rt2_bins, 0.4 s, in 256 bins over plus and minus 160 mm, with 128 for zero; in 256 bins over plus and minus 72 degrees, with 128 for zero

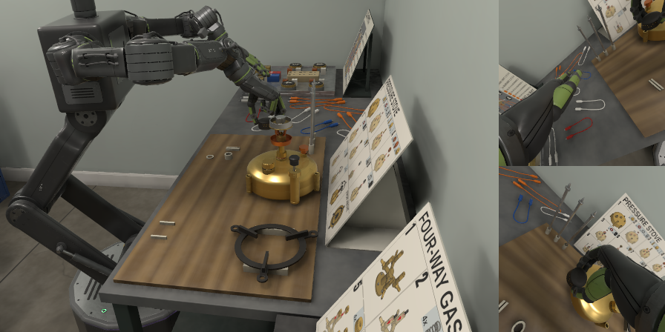R 526 -154 148, 0 0 -100, 100 -3 0, 37, tips 15 19 124, 24 71 125, 6 70 125, -10 41 57, -22 41 51. L 440 141 185, -4 1 -100, -98 20 4, 30, tips 55 -104 74, 27 -144 97, 5 -153 102, -18 -145 97, -40 -123 85. Base. Camera 492 -1297 601, -2 89 -46, 100 -1 -5

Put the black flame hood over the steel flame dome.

0 137 91 187 128 128 128 197 129 128 127 128 128 128 128 128 128 128 130 127 128 128 128 128 128 128 128 128 128 176 128 128 128 128 128 128 128 128 128 128 128 128 128 128 128 128 128 128
